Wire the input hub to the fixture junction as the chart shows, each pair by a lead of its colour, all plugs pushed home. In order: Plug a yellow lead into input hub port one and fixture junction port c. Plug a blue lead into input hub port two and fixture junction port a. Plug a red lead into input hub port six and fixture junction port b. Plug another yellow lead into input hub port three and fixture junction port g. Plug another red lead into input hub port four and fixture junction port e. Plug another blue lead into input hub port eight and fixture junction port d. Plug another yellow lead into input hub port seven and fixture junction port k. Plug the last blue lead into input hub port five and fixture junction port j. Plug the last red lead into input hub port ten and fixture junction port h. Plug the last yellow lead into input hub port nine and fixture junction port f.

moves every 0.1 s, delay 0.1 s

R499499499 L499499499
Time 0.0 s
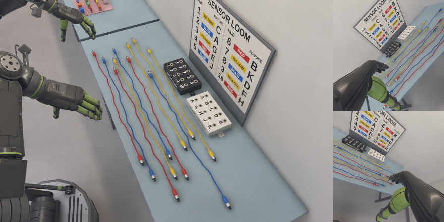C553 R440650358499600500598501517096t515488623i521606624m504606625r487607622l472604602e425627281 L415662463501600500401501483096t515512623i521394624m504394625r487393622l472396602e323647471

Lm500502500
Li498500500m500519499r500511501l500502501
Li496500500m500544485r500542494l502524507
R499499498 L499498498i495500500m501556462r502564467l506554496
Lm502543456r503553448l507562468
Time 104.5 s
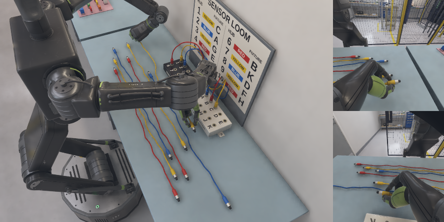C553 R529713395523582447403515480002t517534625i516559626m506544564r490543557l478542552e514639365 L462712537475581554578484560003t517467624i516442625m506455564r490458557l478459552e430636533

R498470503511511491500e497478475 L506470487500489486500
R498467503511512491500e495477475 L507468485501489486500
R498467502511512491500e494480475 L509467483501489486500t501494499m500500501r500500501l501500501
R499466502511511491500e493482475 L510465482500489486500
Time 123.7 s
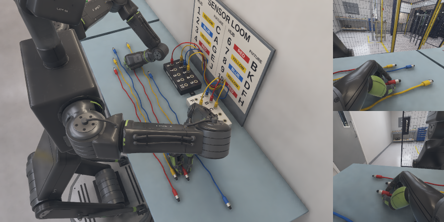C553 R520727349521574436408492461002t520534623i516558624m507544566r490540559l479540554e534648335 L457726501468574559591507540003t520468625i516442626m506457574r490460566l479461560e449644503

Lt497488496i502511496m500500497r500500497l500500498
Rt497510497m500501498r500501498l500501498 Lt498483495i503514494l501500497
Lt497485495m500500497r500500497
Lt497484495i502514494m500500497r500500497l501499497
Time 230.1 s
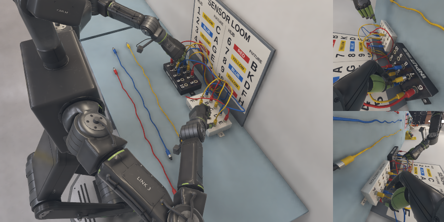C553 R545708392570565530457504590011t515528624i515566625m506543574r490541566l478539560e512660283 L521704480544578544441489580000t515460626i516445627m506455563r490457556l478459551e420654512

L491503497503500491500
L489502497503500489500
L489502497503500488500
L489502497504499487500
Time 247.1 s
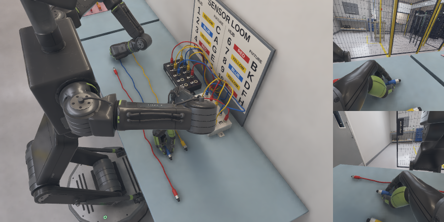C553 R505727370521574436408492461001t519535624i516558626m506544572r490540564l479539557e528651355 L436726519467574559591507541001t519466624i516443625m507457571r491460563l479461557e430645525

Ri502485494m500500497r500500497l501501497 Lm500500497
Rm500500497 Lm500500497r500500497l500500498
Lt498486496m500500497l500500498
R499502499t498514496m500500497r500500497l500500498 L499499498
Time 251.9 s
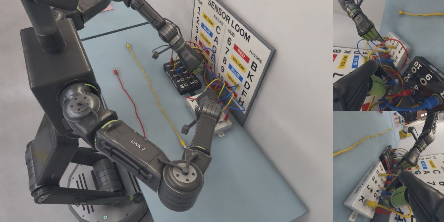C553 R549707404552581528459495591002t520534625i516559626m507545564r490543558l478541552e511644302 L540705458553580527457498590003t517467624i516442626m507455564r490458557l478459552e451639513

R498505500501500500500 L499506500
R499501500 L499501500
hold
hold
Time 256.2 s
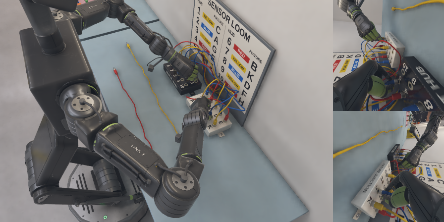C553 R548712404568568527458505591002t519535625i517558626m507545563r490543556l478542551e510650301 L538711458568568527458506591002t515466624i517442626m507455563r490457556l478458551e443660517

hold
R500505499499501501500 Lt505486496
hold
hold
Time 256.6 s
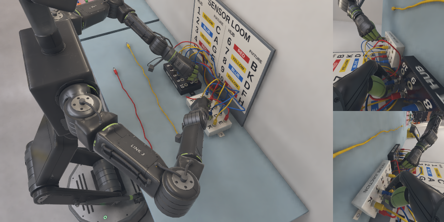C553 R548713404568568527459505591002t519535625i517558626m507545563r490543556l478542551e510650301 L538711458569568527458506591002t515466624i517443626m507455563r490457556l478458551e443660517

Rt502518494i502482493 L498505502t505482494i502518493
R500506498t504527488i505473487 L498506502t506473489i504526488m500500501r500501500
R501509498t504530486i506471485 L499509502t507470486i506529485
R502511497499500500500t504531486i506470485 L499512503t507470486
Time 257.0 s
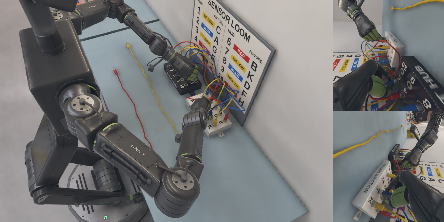C553 R548713404568568527459505591001t519536624i516558625m507545563r490543556l478542551e510651301 L538712458569567527458506591001t515465624i516443625m507455563r490457556l478458551e443661517

R502513497t504530486e499509501 L499514504500499502500i506530485m500500499
R503515496e498509499 L499515506t507471487i506530485r500499500
Re499506500 L500512505
Rt500530486 Lt504472487i506531484
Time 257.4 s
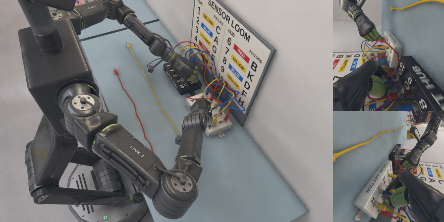C553 R548714404569567528458504591000t518537624i516558626m507545563r490543556l478542551e509653301 L538713458569567527458507591000t514464623i516441626m507455563r490457556l478458551e442662517

hold
hold
hold
R502507498 L499507504500499501500
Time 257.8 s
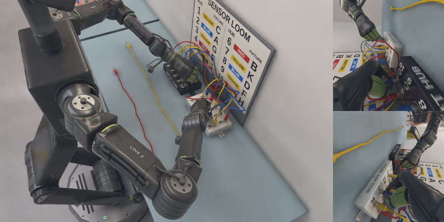C553 R548714404569567528458504591000t516537624i516559626m507545563r490543556l478542551e509653301 L537713458569567527458507591000t513463623i516441626m507455562r490457556l478458551e442662517

R500503499499500500500t501520492i504477490 L499504502t504481493i504523491
R499500499t500507498i501492498 L499501501500500501500t501493498i501508498
R499499499500500500500t499499500i499501500 L498499500501500500500t499501500i499499500
R498499499t498497500i498503500 L498499500t499503500i498497500
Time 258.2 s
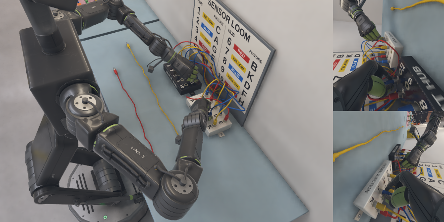C553 R548714404568567529458504591002t518536624i516560626m507545563r490543556l478542551e509653300 L537713458569567527458507591001t513464624i516440626m507455562r490457556l478458551e442662517

Rt499495499i499505499 L498498500500500500500t500505499i499495499
R497497500t498492500i499506499m500498503r500500503l500499504 L498497500t501508500i499494499m500501505r500502503l500502503
R496496500t499494500m500497505r500499504l500499503 L497496500t501506501m500501504r500501503l500501503
R494494499i500502500m500500506r500498507l501498506 L495494499i500498500m499501508r500502506l500501504
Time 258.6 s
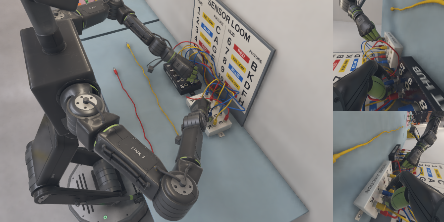C553 R547713404568567528458504591011t516529624i515566625m507543565r490542558l478541553e508653300 L537712458569567527458507591011t514471623i515434625m507456566r490458559l478459553e441662518

R492491497m500500504r500499504l500500503 L492490498t501501501m499500504r500501503
R488485495i500499500m500500503r500500504l500500503 L487484496i500501500r500500502l501502504
R484479494499500500500m500500502r500500502l500500502 L484479494500501500500m500500502r500500502e496486505
R484478494495497501500m500500502r500500502 L483479494502504504500m500500502l501501503e501470505
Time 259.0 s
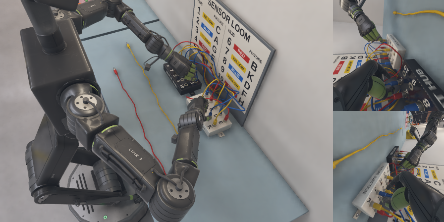C553 R542707401569567528458505591012t516528624i515567626m507543570r490541563l478540557e505651296 L532706456569567526459507591012t514472624i515433625m506457570r490459562l478461558e439658519

R485480494491493503500i500499500m500500502r500500502 L484480495503507509500m500500502r500500502
R488484495489491505500m500500502r500500502l501500501 L487483497504509512500m500500502r500500502
R491488495487490506500m500500502r500499501 L490487498505511514500m500500502l500500501
R492490495486489507500m499500502r500499501e509485510 L490489500505511515500m500500502e511446488
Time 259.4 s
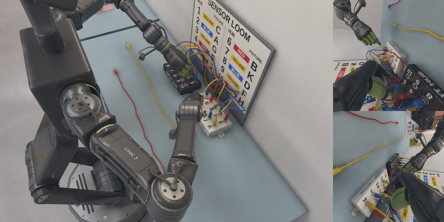C553 R537701399561575525446516583012t516528624i515566626m507543572r490541566l479540559e506644296 L526700454561576522471495596012t515472624i515433625m506457572r490459565l479461559e443636519

R492490493486490507500l500499501 L488489501505510514500m500499502r500501501e505465491
R490490490486490506500m500501502 L484490502505511514500e501484496
R489491488486489506500m500501501 L479491502504512514500e499494499
R489492484486489506500 L475491504504512514500
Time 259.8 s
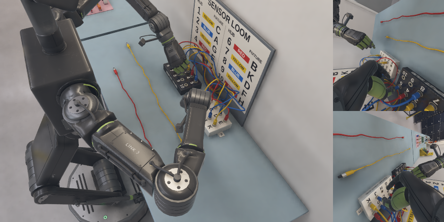C553 R533697394550585517432526568012t516528624i515566626m506543574r490540566l479539560e509639300 L519696455547586520489483598012t515472624i515433625m506457574r490460566l478461560e443627517

R489493480486490506500 L471493505504512515500
R488493477486490506500 L467493506505511515500
R487494473486490506500 L463494508505511515500
R486495470486490506500 L460495510505511515500e491495504
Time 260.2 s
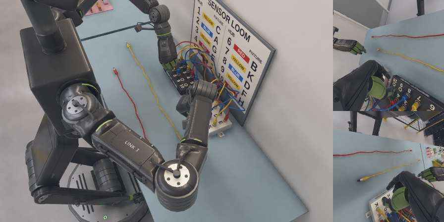C553 R528695383540592506419532550012t516528624i515566626m506543574r490540566l478539560e509637300 L505694457531593519511476597012t515472624i515433625m506456574r490460566l478461560e440626518

R485496468486490506500 L456495511505511515500e490494504
R485496466486490506500 L455496512505511514500e489495504
R484497465485490506500 L454496512505512514500
R484498465485490506500 L453497512506512515500
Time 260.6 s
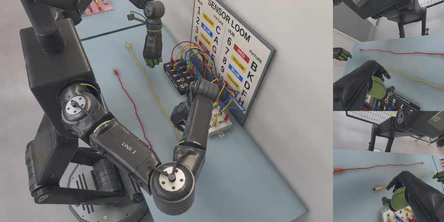C553 R521694368531595493410532529012t516528624i515566626m506543574r490540566l478539560e506637297 L485692462515596522533474591012t515472624i515433625m506456574r490460566l478461560e435623520

R485498465486490506500 L454498512506511515500
R486500466486490506500 L456500512505511515500e494498502
R487502468485490506500 L458502511505511515500e497499501
R488504471485490506500 L462504510506511515500e502499499
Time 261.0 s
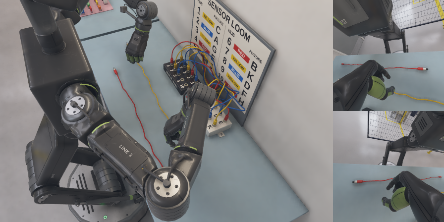C553 R515693352525594478404527508012t516528624i515566626m506543574r490540566l478539560e504637295 L465692467498596528554477581012t515472624i515433625m506456574r490460566l478461560e432623522

R489505474485490506500 L466505510506511515500
R490508478485490505500 L471507509506511515500
R492510481486490505500 L474511507505511514500
R494513485486490506500 L480514505505511514500
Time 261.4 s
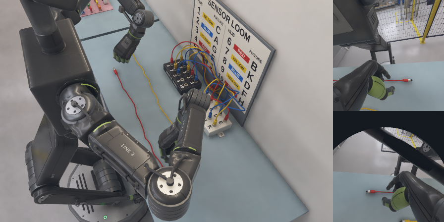C553 R511697342522590462402518487012t516528624i515566626m506543574r490540566l478539560e506639297 L452695472483591538571484569012t515472624i515433625m506456574r490460566l478461560e435624520

R495515489486489506500 L484515504505512514500
R497518492486489506500e518503522 L489518504505512514500
R498520493486490506500 L492521504505511514500
R498523495487490505500 L494524503505511514500
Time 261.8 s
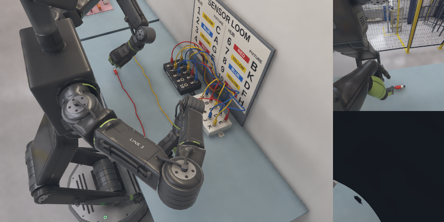C553 R510705337521582447405504469012t516528624i515566626m506543574r490540566l478539560e513641305 L447703474472583549584497554012t515472624i515433625m506456574r490460566l478461560e447631515

R499526496488490505500 L494526502505511513500e530522480
R499525497490492504500 L495526502504508509500
R499522497494495502500 L496523503502505505500
R499517498498498501500 L497518503
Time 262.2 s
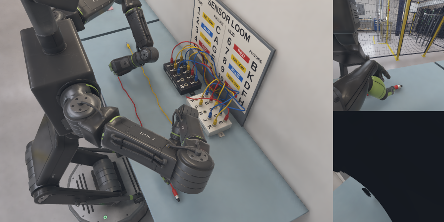C553 R510716335523575437409493458012t516528624i515566626m506543574r490540566l478539560e519647314 L445714475466575557590507544012t515472624i515433625m506456574r490460566l478461560e457640508

R499512499e502504505 L497513502500501501500
R499507499500500500500e502501505 L498507501
L499502500
hold
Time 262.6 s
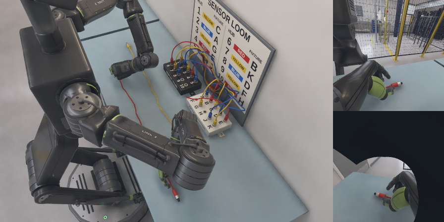C553 R510720334523574437410492458012t516528624i515566626m506543574r490540566l478539560e520648316 L445718476466574558590508543012t515472624i515433625m506456574r490460566l478461560e458643508

hold
R500501495 L496502504
R501503490 L493505509
R501507489 L493508509
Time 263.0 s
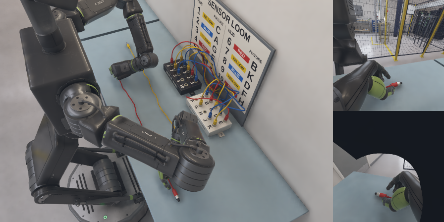C553 R510721332523574437410492458012t516528624i515566626m506543574r490540566l478539560e519648314 L444719478466574558590508543012t515472624i515433625m506456574r490460566l478461560e456643509

R501510491 L494511507
R501511495499500500500 L496512504
R500510499 L498511502
R499508501 L499509501
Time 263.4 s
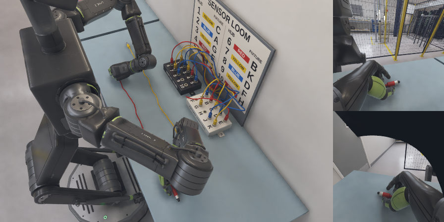C553 R511726329522574437409492458012t516528624i515566626m506543574r490540566l478539560e518651314 L442724479466574558590508543012t515472624i515433625m506456574r490460566l478461560e456647510

R498506501 L499506500
Rt498500501 Le499507500
R499502499t496499501
Rt494499501 L498502501t496502500
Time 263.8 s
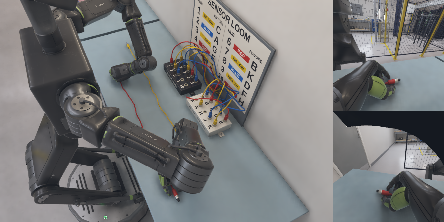C553 R511727330523574437410492458011t519529624i515566626m506543574r490540566l478539560e519651315 L442726479466574558590508543011t518471624i515433625m506456574r490460566l478461560e456648510

R499502498 Lt495502500
Rt494504500i500494500 Lt496497500i501505500
Rt495504500
Rt496504500i501494500 Lt497497500i500505500
Rt496505500i501493500 Lt497497500i500505500
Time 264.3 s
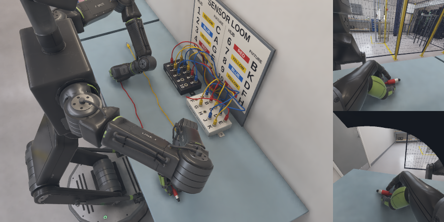C553 R511727330523574437410492458007t519531625i515562626m506543574r490540566l478539560e519651315 L443726480466574558590507543007t518469624i516437626m506456574r490460566l478461560e455648510

Rt496505500i501493500 Lt496497500i500505500
Rt495505500i500493500 Lt496497500i500506500
Rt496505498i501495498 Lt496499500i500502500
Rt496510496i501490495m500500498r500500498l500501498 Lt497496499i501506498
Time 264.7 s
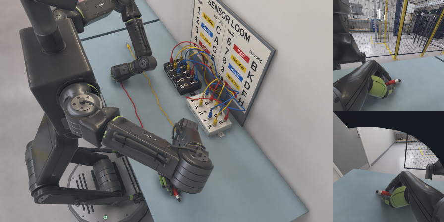C553 R511727330523574436410492458003t520532626i516558627m506543574r490540566l478539560e519651315 L443726480466574558590507543004t519468625i516442626m506456574r490460566l478461560e455649510

Rt497516494i503485493m500500497r500500497l501500497 Lt497490497i502510496m500500497r500500497l501500497
Rm500500497l501501497 Lt498486495i503514494
Rm500500497r500500497l501501497 Li502512495m500500497r500500497
Rm500500497r500500497 Lt497486495i502513495m500500497r500500497l501500497
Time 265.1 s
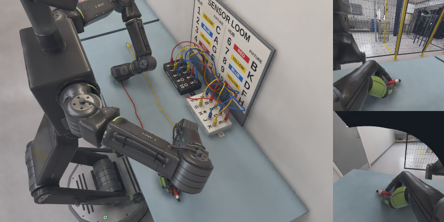C553 R511727330523574436410492458001t520534624i517557626m506544571r490540563l479539557e519651315 L443726480466574558590507543002t519467624i517443625m506456572r490460563l479461557e455649510

Lt497486496m500500497
Rm500500497r500500497l500500498 Lm500500497r500500497
Lm500500497r500500497l500500498
R499500499m500500497r500500497l500500498 L498500500
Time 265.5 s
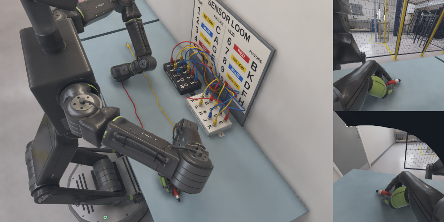C553 R511727330523574437410492458001t520534624i517557626m506544568r490540560l479540554e519651315 L442726480466574558590508543002t519467624i516443625m506456568r490460560l479461555e455649510

R498494501 L499494499500499499500m500500497r500499497l500499498
R498487503501501499500m500500497r500501498l500501498 L500488498500499498500
R497481504504504496500t499512496i501487495m500500497 L501482497500496494500t500488496i502511496m500500497l500499499
R497479504507508493500t500508498i500492498m500501498 L501480497500492490500t501492498i501507498m500500497r499499499l500499499
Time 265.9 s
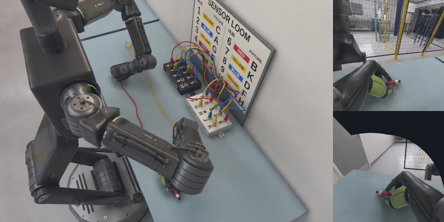C553 R511723331523574437409494459002t517534624i517557626m506544565r491540558l479541552e517649312 L443723479467575557590505544002t516467624i516443625m507456565r491459557l479460552e453645512

R498480504509510492500t500506498i500493498r499502499 L501480497501490488500t501494498i500505498m500499498r499498500
R499480506511511491500t501507498m500501501r499502500 L502480497501489487500m500499500l500499500
R500479507511511491500m500500501l500500501 L505479497500489486500i501506498m500500501e479477512
R502476509511512491500 L508476497500489485500t501493498m500500502e478475511
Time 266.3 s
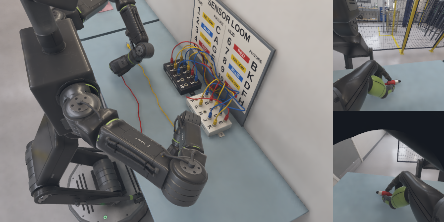C553 R511715333524580445404511474003t517533624i516558626m506545564r490542557l478541551e511644302 L444714477474580553581489557003t517467624i516442625m507455563r490458557l478459552e445636517

R504472512511512490500 L511473497501489485500e478476509
R506469514511512490500 L514470497501488486500e479478507
R507467516511512491500t501508498m500500501 L516468497500488486500e480478504
R509465517511512491500t501507498 L519465497501489486500e481478504
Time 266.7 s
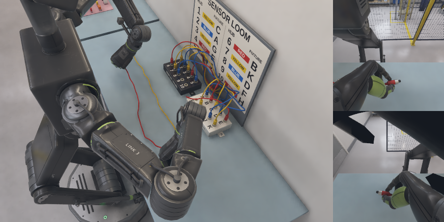C553 R513703339527585455404527495003t518533624i516558626m506545564r490543557l478541552e505640296 L450702475483585550566471570003t517467624i516442625m507455565r490457557l478459552e435625521

R510466518511511490500t501508498 L520465497501489486500e483481502
R512466519511511490500t501509498i502491497m500500499 L521466499501489486500e484483501
R516467520511511491500t501508498i501492497r500500499l500500499 L524468501501489485500t502494499r500500501e485484500
R520469520510512491500 L527470504500489486500e488486499
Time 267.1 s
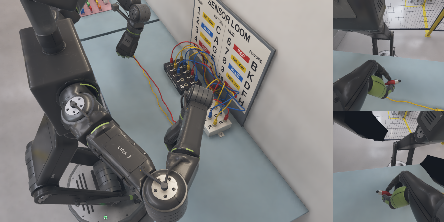C553 R519688347532588465410540517002t518534625i516558626m506545565r490543557l478541552e503636294 L460687474494587549545458579003t517467624i516442625m507455565r490457557l478459552e428617521

R525472521510512491500t500507498i500493498 L532473508500489486500e492489498
R532475522511511490500i501493498r500500501l501500501 L537476512501489486500l500500501e495491498
R537479523511510490500t500508498i501492498m500500501 L541479516501489486500e499494498
R540481523510510491500 L542481518501490486500t501493498e502496498
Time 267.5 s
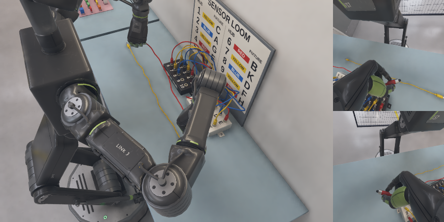C553 R532677357539588473421547539003t519534625i516558626m506545564r490542557l478541552e506632297 L476676478504587549521451584003t518467624i516442625m507455565r490458558l478459553e426613520

R542483523510510491500t501509497i502490497m500501500r500500499 L544484520501491486500r500500499l501500500e505497497
R543485522510510491500t501510497i502489496m500500499l500500499 L544486520501491487500t501492497i501508498m500500499l501500499e508498496
R542486523510510491500t501512496i502487495r500501498 L544486518501490487500t501491497i501509497e511498495
R541487526510510491500t500513496i502486495m500500499 L545487516501490486500t501490497i502511497m500500498r500500498l500500499e514499494
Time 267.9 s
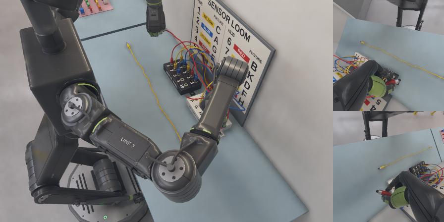C553 R552670368546586479435549558002t519534624i516558626m506545564r490542557l478541552e511628304 L496669487513585551498448586003t519466624i516442626m507455565r490458558l479459552e429612519

R537489531510510490500t500514495i502485494 L547489510501490486500t501489497i502512496e518498491
R531490536509510490500 L547490501501491487500t501487496i502514495r500499499e522497488
R516493543507507493500m500500499 L543494486501493490500r500499499l500500499e529496483
R502497549504504496500i502486495l500501499 L539498471501496494500e535496477
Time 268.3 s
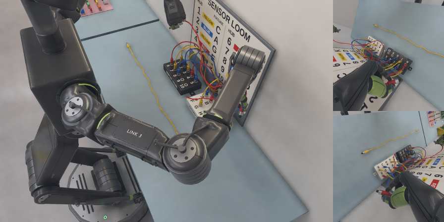C553 R567665382554582483451547574002t519534624i516557626m506545563r490543556l478541551e517626315 L518664490521581555476450583002t519466624i516442626m507455563r490457556l478459551e439611513

R490501550502502498500 L533501461501499497500e536496473
R482504549501500499500 L526503455e534498471
R474508545501499499500t500512497i502488496e508494527 L519508452499500498500e530500472
R469513537503500499500t500507498i501492497 L512514454498500497500t500489496i502512496e524503478
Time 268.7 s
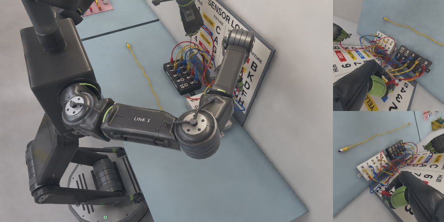C553 R563667404555582484454546576002t519534624i516557626m507545563r490543556l478542551e522623328 L532665472523580556472450582002t519466624i516443626m507455563r490457556l478459551e454609501

R464519522509501500500m500500501l501499501 L501520463495500493500t500487496i502513496e510506494
R462526507515501501500i501492498r500499501 L490526472490499489500t500489496i502512496e495509511
R465529497518501501500t500509497i501491497 L485528481488498487500t500488496i502513495e487511520
R469530495519501501500t500510497i502489497 L484528486487499486500t500489497i502512496e485513522
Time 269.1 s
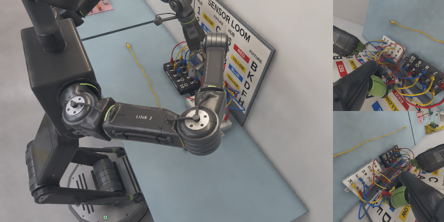C553 R548677412555583496455533583003t519534624i516558626m507545563r490543556l478541551e520629320 L532675457531582548465462586002t519466624i516442626m507455563r490457556l478459551e454612503

R478533494519501501500t500511497i502487496m500500499r500501499 L488528491487499486500t500487496i502513495
R484537495518502502500t500510497i502489496 L491530495487498487500t500489497i502512496
R490538496516501502500t500511497i502488496l500501499 L494530498488499488500t500493498i501507498
R494538497514501501500t500510497i502490496 L494530500490499490500t500495498i501506498r500500501l501500501
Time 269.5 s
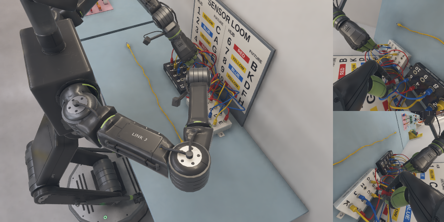C553 R539692411553583517457508590002t519534624i516557626m507545563r490543556l478541551e514641307 L529688453547582534458487590002t519466624i516442626m507455563r490457556l478459551e448622512

R498533499508501500500t500509498i501491497 L496529501494500494500m500500501r500501501
R503526502503500500500t500507498i501493498m500500501l500500501e502508503 L497526500498500497500
R510517505r500499501l501499501 L499523500t499494499m500500502r500501501l500500501
R514510507i501493498m500499502 L499520501
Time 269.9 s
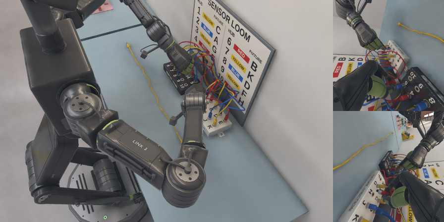C553 R540705411553581526458499591003t519534625i516558626m507545563r490543556l478542551e514646306 L528701452553580528457497590003t519467624i516442626m507455564r490458557l479459552e448636515

R512506506r500499501l501499501 L499514501
R509502505 L498509500
Rt496507498i501491497r500500501 L498504500
R500499501500500499500
